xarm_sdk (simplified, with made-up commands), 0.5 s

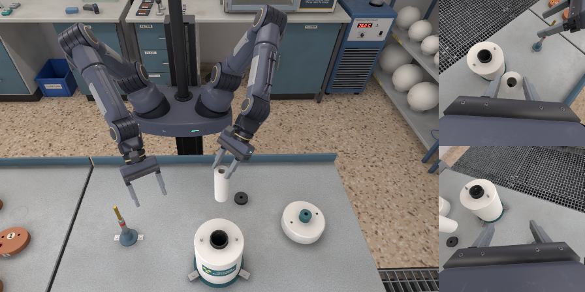R 615 -63 274, 59 31 -75, 46 -89 0, 77. L 549 164 320, 39 -45 -80, -75 -66 0, 47. Base. Camera 1136 127 1043, -69 3 -72, 3 100 1
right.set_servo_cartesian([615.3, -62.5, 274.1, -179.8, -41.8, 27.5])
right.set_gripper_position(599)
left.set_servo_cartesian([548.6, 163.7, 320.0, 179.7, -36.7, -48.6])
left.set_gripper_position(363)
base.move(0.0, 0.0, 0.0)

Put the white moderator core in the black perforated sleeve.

right.set_servo_cartesian([583.3, -174.8, 243.3, -180.4, -42.6, 21.0])
left.set_servo_cartesian([670.3, 153.4, 359.1, 180.2, -37.1, -42.2])
left.set_gripper_position(287)
